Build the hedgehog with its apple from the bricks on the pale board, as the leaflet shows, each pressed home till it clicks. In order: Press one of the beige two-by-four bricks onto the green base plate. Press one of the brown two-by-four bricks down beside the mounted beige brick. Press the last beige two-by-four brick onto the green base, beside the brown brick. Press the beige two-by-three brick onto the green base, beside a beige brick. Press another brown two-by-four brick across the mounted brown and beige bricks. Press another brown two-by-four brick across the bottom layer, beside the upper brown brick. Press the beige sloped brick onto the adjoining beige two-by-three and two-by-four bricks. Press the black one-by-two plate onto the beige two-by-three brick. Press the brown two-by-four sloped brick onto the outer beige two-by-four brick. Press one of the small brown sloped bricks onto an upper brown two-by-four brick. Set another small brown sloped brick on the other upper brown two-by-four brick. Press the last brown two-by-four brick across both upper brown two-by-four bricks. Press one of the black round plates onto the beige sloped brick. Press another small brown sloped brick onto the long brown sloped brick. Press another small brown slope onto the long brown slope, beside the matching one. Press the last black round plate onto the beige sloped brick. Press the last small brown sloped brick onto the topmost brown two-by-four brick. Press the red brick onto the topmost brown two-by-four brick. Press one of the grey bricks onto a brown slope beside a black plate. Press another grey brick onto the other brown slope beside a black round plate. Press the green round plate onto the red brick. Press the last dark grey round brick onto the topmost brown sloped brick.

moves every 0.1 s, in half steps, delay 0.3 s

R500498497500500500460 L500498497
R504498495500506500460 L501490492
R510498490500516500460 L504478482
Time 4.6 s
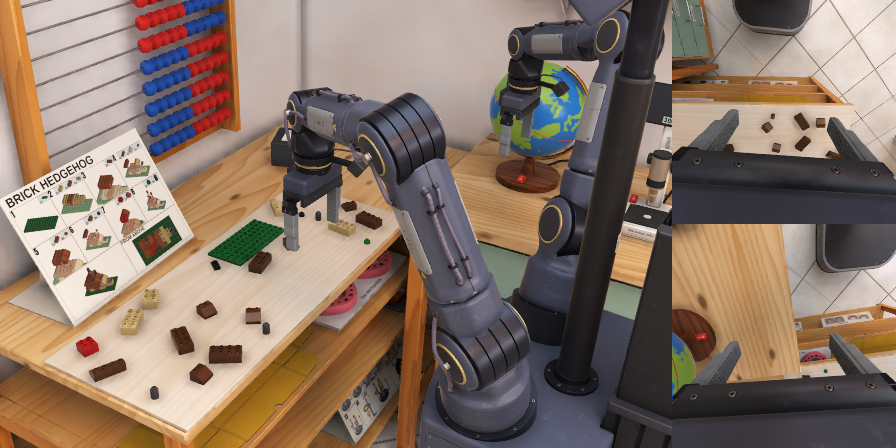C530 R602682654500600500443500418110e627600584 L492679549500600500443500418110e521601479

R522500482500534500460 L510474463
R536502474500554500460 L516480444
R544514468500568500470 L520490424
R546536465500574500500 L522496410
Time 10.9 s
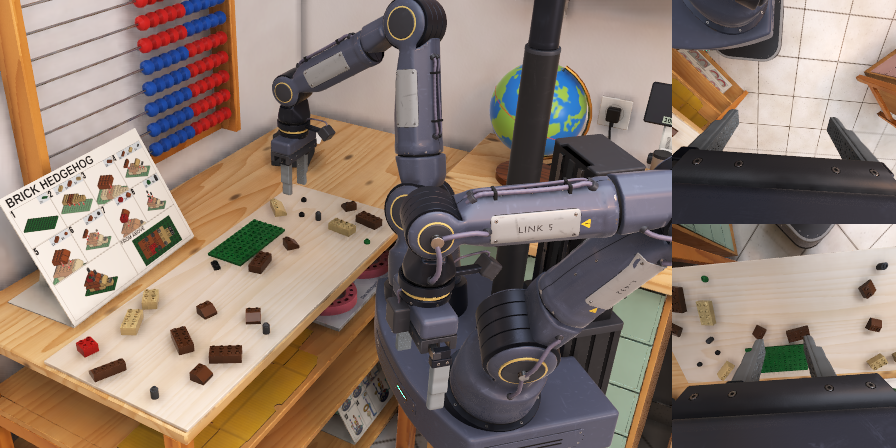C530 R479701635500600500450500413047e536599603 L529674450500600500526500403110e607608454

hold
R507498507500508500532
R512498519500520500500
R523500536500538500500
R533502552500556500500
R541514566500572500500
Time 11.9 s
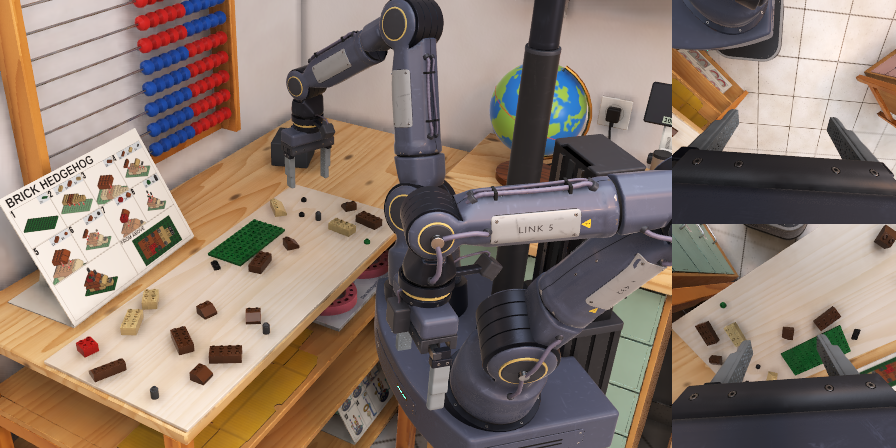C530 R487703648500600500415500448079e535600604 L529674450500600500526500403110e607608454

R552586581503586500500
R548586573501580499500
R539584565500570500500
R529580547501552501500
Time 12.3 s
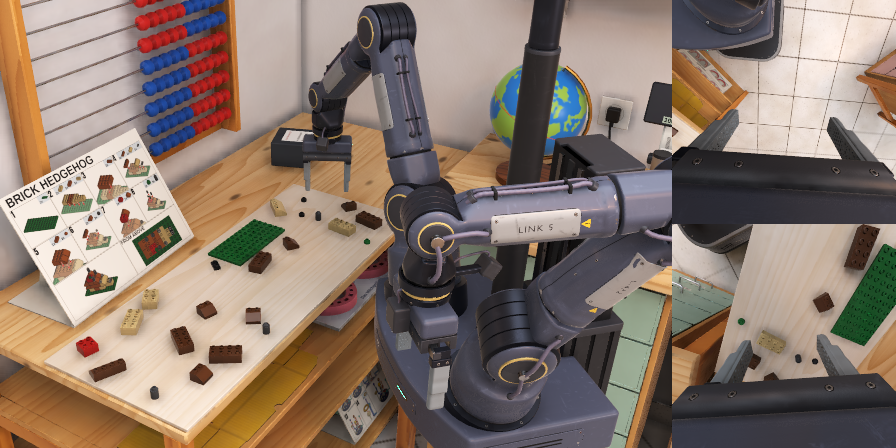C530 R498718666500600499401500512079e524605613 L529674450500600500526500403110e607608454

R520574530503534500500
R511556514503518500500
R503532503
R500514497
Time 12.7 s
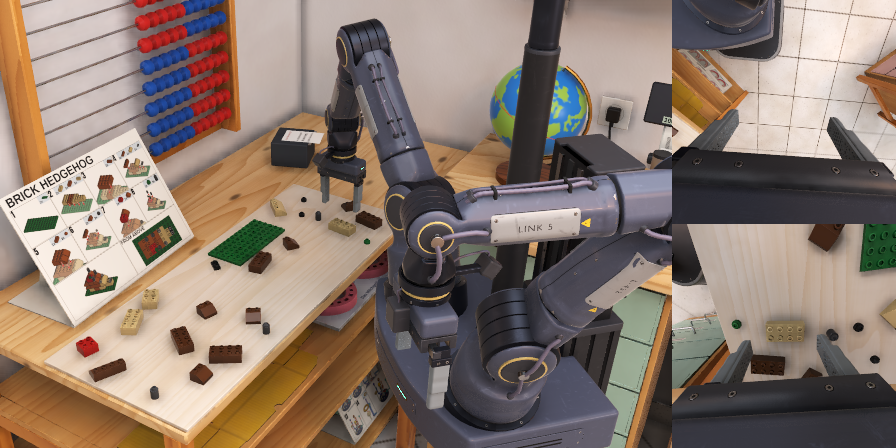C530 R506737679500600499417501556079e514618627 L529674451500600500526500403110e607608454

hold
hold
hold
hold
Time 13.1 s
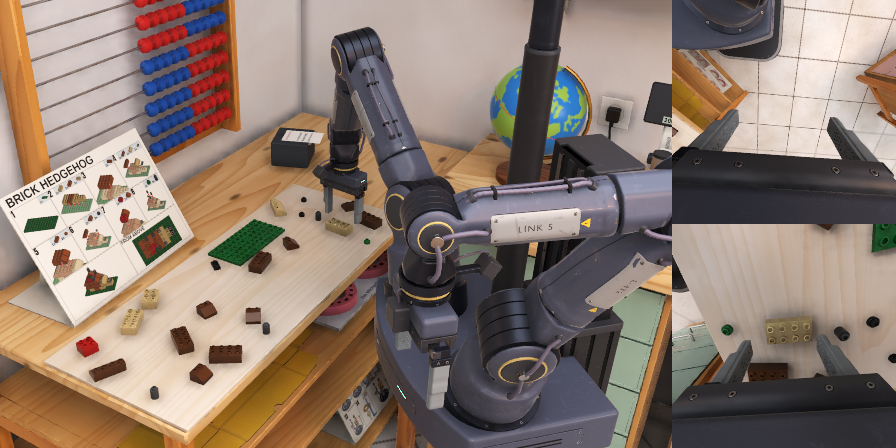C530 R507744680500600500420500560079e512623632 L529674451500600500526500403110e607608454

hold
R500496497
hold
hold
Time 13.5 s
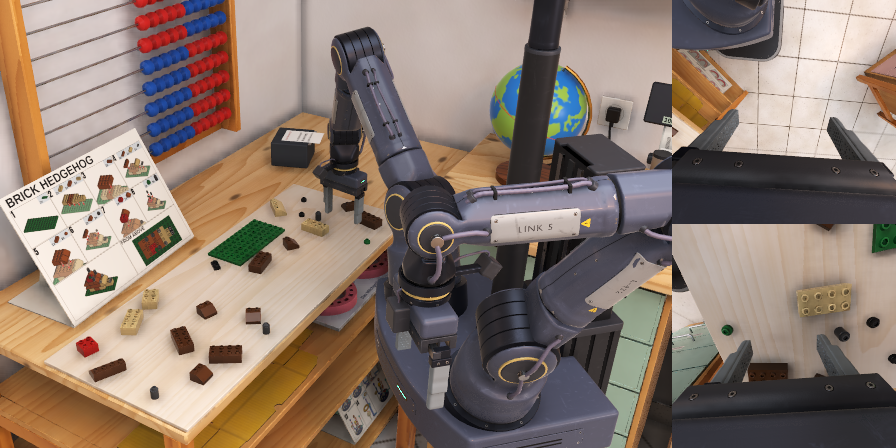C530 R507744680500600500420500560079e512623632 L529674451500600500526500403110e607608454

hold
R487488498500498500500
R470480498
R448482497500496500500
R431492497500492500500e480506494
